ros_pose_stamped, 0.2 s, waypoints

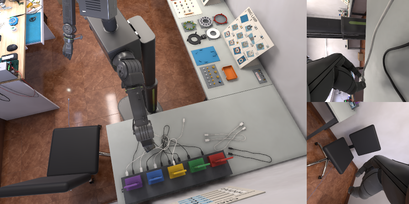R 337 -340 1039, 39 -18 -90, 42 91 0, 15, tips 13 20 105, 13 59 105, 6 37 62, -8 34 55, -18 33 50. L 169 342 827, 49 -51 -70, 61 78 -15, 4, tips 12 -27 105, 13 -49 105, 5 -37 56, -8 -33 51, -18 -33 46. Base. Camera 199 667 2103, -18 -33 -93, -86 50 -1
right_pose: {position: {x: 0.3374, y: -0.3400, z: 1.0389}, orientation: {x: 0.211, y: 0.952, z: -0.046, w: 0.215}}
right_gripper: {position: 0.0154}
right_thumb: {thumb_x: 0.0129, thumb_y: 0.0197, thumb_z: 0.1047}
right_index: {index_x: 0.0128, index_y: 0.0589, index_z: 0.1050}
right_middle: {middle_x: 0.0056, middle_y: 0.0366, middle_z: 0.0620}
right_ring: {ring_x: -0.0080, ring_y: 0.0336, ring_z: 0.0551}
right_little: {little_x: -0.0180, little_y: 0.0332, little_z: 0.0496}
left_pose: {position: {x: 0.1695, y: 0.3422, z: 0.8273}, orientation: {x: 0.273, y: 0.882, z: -0.187, w: 0.336}}
left_gripper: {position: 0.0035}
left_thumb: {thumb_x: 0.0124, thumb_y: -0.0269, thumb_z: 0.1045}
left_index: {index_x: 0.0134, index_y: -0.0488, index_z: 0.1051}
left_middle: {middle_x: 0.0052, middle_y: -0.0372, middle_z: 0.0561}
left_ring: {ring_x: -0.0082, ring_y: -0.0332, ring_z: 0.0512}
left_little: {little_x: -0.0176, little_y: -0.0329, little_z: 0.0459}
base: {forward: 0.0000, left: 0.0000, turn_left: 0.000}

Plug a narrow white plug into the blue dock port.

right_pose: {position: {x: 0.3369, y: -0.3399, z: 1.0392}, orientation: {x: 0.216, y: 0.951, z: -0.045, w: 0.216}}
right_thumb: {thumb_x: 0.0131, thumb_y: 0.0199, thumb_z: 0.1040}
right_index: {index_x: 0.0128, index_y: 0.0586, index_z: 0.1050}
right_middle: {middle_x: 0.0055, middle_y: 0.0365, middle_z: 0.0614}
right_ring: {ring_x: -0.0080, ring_y: 0.0336, ring_z: 0.0547}
right_little: {little_x: -0.0176, little_y: 0.0333, little_z: 0.0489}
left_pose: {position: {x: 0.1687, y: 0.3665, z: 0.8847}, orientation: {x: 0.182, y: 0.905, z: -0.147, w: 0.357}}
left_gripper: {position: 0.0000}
left_thumb: {thumb_x: 0.0134, thumb_y: -0.0354, thumb_z: 0.1020}
left_index: {index_x: 0.0144, index_y: -0.0413, index_z: 0.1027}
left_middle: {middle_x: 0.0052, middle_y: -0.0372, middle_z: 0.0550}
left_ring: {ring_x: -0.0082, ring_y: -0.0342, ring_z: 0.0499}
left_little: {little_x: -0.0175, little_y: -0.0339, little_z: 0.0452}
base: {forward: 0.0000, left: 0.0001, turn_left: 0.000}
